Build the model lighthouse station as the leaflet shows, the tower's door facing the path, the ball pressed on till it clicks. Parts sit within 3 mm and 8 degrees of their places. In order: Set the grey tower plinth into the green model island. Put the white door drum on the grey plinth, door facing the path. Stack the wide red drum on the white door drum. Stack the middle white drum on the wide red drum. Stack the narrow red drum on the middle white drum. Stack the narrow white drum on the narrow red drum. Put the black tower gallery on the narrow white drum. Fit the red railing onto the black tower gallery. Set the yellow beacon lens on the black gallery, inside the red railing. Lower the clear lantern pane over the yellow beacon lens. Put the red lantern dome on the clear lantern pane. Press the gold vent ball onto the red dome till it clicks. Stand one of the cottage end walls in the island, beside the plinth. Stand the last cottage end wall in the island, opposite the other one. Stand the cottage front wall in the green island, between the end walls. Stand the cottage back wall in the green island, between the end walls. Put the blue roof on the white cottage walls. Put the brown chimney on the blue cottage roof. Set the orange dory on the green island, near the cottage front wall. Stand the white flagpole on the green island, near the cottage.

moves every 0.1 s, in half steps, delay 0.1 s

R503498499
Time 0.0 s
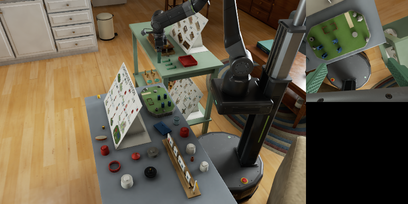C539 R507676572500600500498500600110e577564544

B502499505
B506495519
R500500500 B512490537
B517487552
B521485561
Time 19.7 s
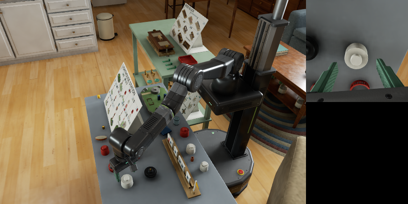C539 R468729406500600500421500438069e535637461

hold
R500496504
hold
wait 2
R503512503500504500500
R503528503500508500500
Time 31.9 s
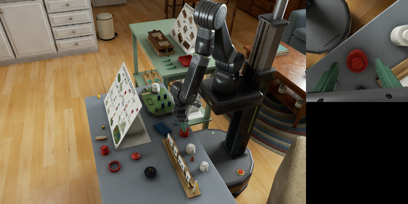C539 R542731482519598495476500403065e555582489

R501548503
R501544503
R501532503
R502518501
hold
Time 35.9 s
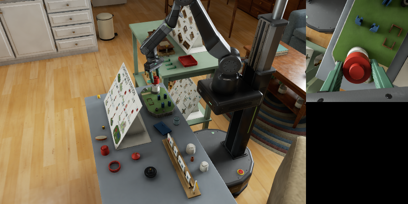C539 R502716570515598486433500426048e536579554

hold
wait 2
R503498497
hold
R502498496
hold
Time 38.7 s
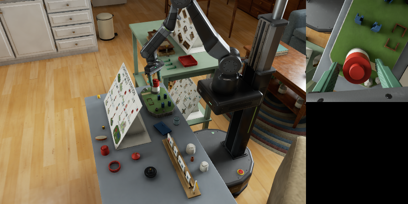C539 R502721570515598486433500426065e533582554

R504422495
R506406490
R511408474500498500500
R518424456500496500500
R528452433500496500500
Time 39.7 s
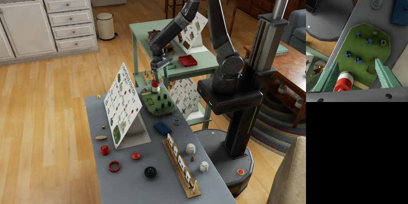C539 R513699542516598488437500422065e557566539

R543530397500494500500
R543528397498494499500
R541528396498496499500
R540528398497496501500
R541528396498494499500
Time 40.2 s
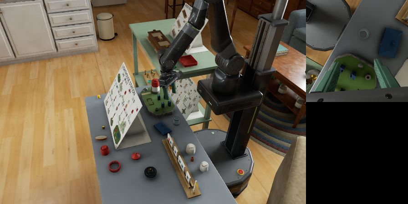C539 R524707515516598489441501419061e558567525

R541528396498494499500
R539530395498494499500
R540530398497494501500
R538528397497494501500
R538528397498494499500
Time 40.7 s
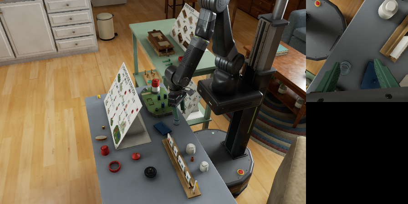C539 R535715487516598490446500416061e560571506

R537530396498496499500
R537532396498496499500
R535532400498494499500
R533534410498494499500
R523534434
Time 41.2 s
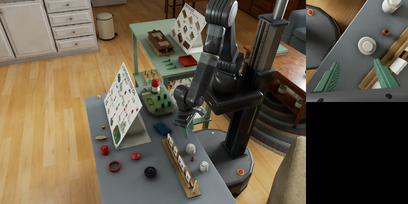C539 R544723460517598491451501413061e565579487

R512532460
R505518483
R502506496500498500500
hold
hold
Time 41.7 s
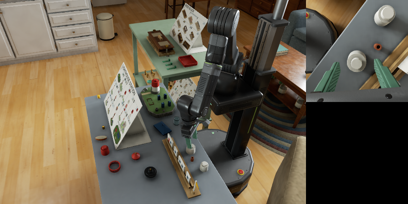C539 R547729452518598491452501412061e566585478

hold
hold
R500498504
R500498506
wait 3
R501512503497500501500
R501528503
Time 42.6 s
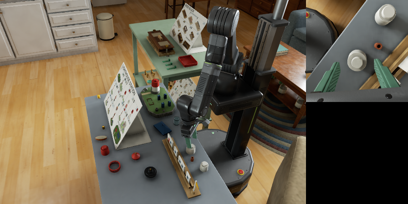C539 R547729453518598491452501412061e566585478

R501544503499500502500
R501548503
R501542503
R501532503
R501516503
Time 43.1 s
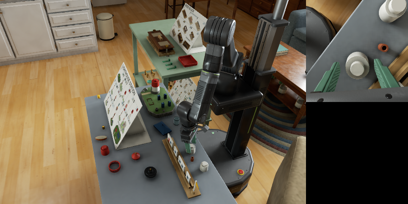C539 R547739453517598490452500412061e562592472

R499504502
hold
hold
R502498501500500500479
hold
hold
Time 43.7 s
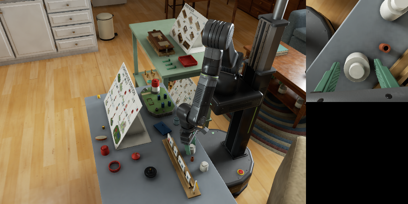C539 R547742453517598490452499412061e561594470

hold
hold
hold
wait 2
R498482510
R493464523500502500500
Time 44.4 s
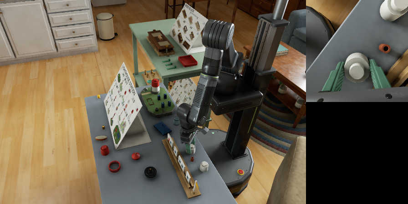C539 R547741453517598490452500412044e561594470

R483452551500504500500
R473452575500506500500
R466456592
R464462598500504500500
R462464601500506500500
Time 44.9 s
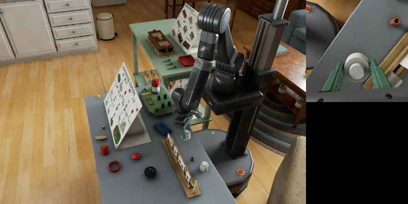C539 R540730470517598489449499414044e558584484

R464466602500506500500
R464466602502506501500
R462466601502506501500
R462466601502506501500
R462466601502506501500
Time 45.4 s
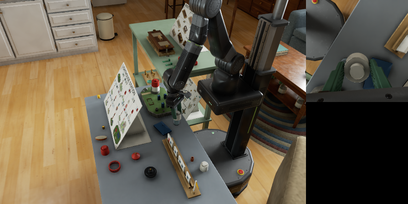C539 R530721497516598488444499417044e552576505

R462466601500506500500
R462468601500504500500
R462468601502504501500
R461466601502506501500
R461466601502506501500
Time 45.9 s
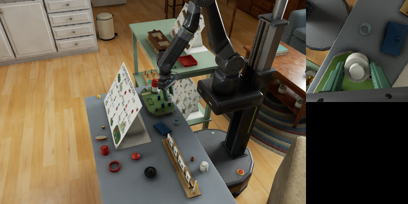C539 R520712524515598487440499420044e551571525

R461466601502506501500
R462466601502506501500
R461468601500506500500
R461470601500504500500
R461476599502504501500
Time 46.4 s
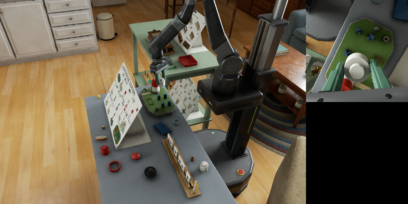C539 R510703551514598486436498424044e551569541

R465492589502506501500
R471510575
R483526547503502499500
R493532523
R498520506
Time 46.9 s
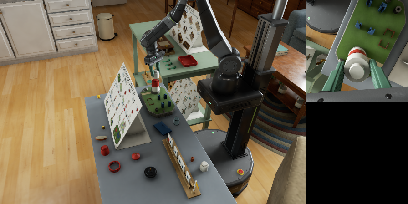C539 R502705570514598486433499426044e545573552

R500506500
hold
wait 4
R503498497
hold
hold
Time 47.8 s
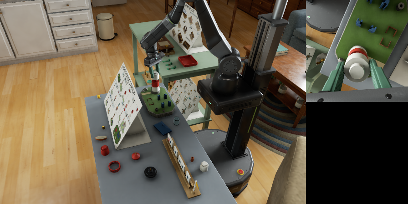C539 R502707570514598487433499426044e543575553

hold
R503508497
R503516497
R503518499
R500514500499502502500
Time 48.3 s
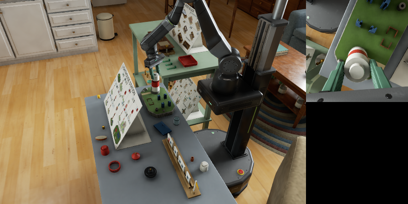C539 R502709570514598486433500426044e541575553

R503512499
R503510499500500500500
hold
hold
R503500499
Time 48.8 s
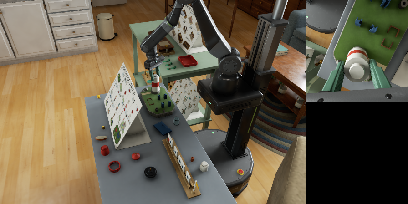C539 R502712570514598486433499426044e539577553

hold
R503500499500500500517
hold
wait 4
R503476499
R501452498
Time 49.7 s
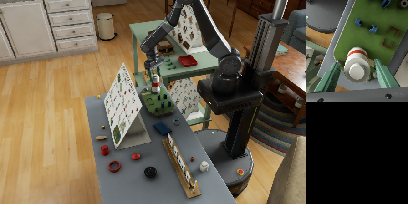C539 R502712570514598486433499426061e539577553

R500422496
R496404490
R489396474500504500500
R481400457498508499500
R467414439497512497500
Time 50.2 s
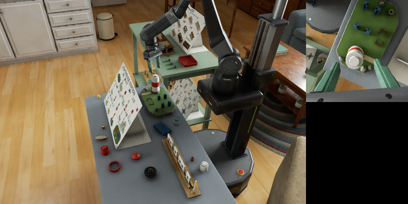C539 R501692567514598486432499427061e553568549

R458430424497516497500
R450450412497516497500
R447464404497516497496
R445476402496516498500
R444482401496514498500
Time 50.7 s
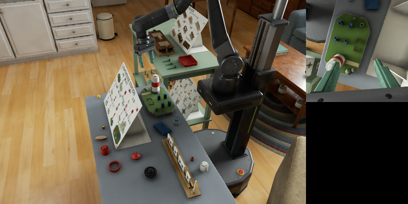C539 R489675547514597483423500437061e557566541

R444486401496514498500
R441488402496516498500
R441490402494516498500
R440496404494516498500
R438500403496516500500
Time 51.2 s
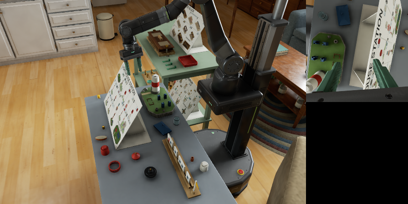C539 R473671520513597478415500448057e548571532

R440504404496516500500
R442510405496516498500
R443518403496516498500
R447528402496516500500
R452534402496516500500
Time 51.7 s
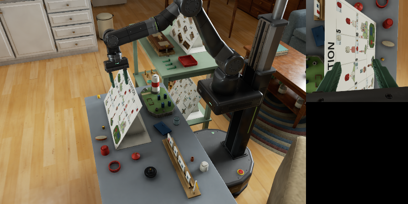C539 R456673494512596474408501461057e535582520

R455540404496516500500
R457546404496516500500
R461556410496516500500
R465564416496516500500
R472578426496514500500
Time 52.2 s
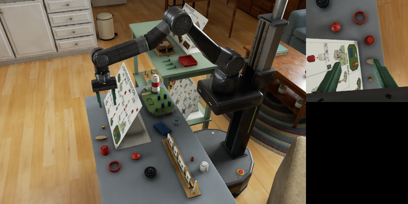C539 R444685468508595469403501475057e525597507

R476590438496516500500
R481600453496516500500
R484604465495516502500
R490604476495516502500
R493600486496514500500
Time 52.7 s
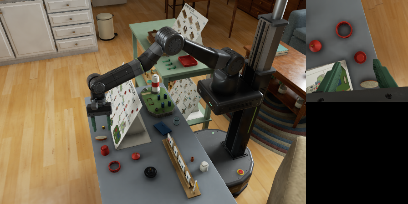C539 R438710452504594465401501489057e517615497

R497580497497510501500
R500554500499506502500
R502524501
R501508503500502500500
hold
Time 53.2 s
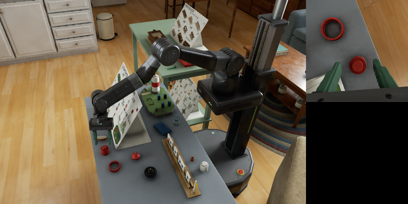C539 R437728450501593463400500497057e513625495

R501498503
hold
hold
hold
R501498503
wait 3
R502512501
R504526502
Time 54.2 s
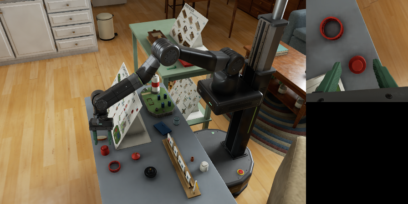C539 R436728450501593463400500498057e513625495

R504542502
R501548503
R501544503
R502530501499500502500
R502514501
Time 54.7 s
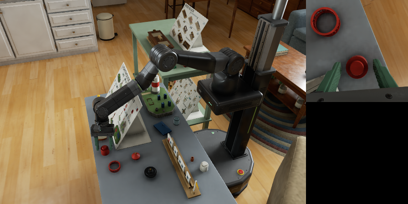C539 R437740450501593463400500498057e511632494

hold
hold
hold
R502498501500500500479
hold
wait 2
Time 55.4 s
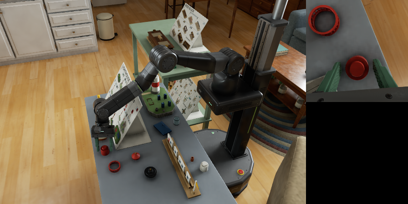C539 R437741450501593463400500498047e510633494

hold
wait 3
R501478503
R501452503
R503420508
R509402515
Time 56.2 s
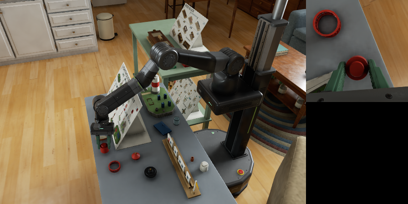C539 R437734450500593463400500498039e511630494

R512390524
R517390533
R519394543500504500500
R524400553
R528408563498504499500
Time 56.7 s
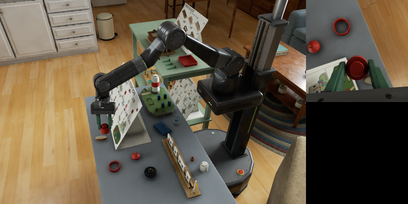C539 R440706459499593463400499500039e519609501

R532414569499506497500
R535422577501506498500
R537428583502504501500
R540432586500504500500
R542434587501506498500
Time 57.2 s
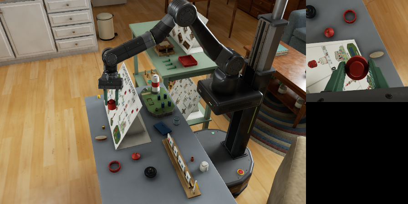C539 R449685479498593463400499504039e531588514

R543438589
R547444591500504500500
R551450590500506500500
R553456591
R558466591501504498500
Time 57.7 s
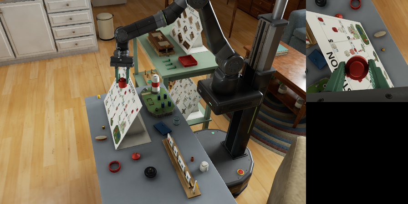C539 R461670503496593462400499509039e545573527

R561476592501506498500
R564488596500506500500
R563498598502504501500
R562506597503504499500
R560510596501506498500
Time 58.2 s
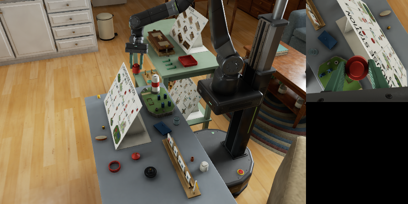C539 R478667528494593463401499514039e560565538

R557514597
R557518597500504500500
R556528595502506501500
R555538592503506499500
R550554583
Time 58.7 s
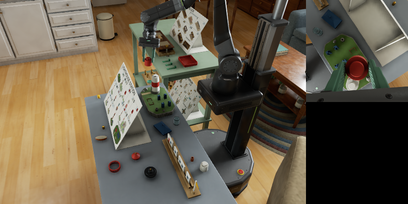C539 R493672554492593463402499519039e567562547

R541570573500502500500
R532584554
R522588535
R512572518503500499500
R506552507
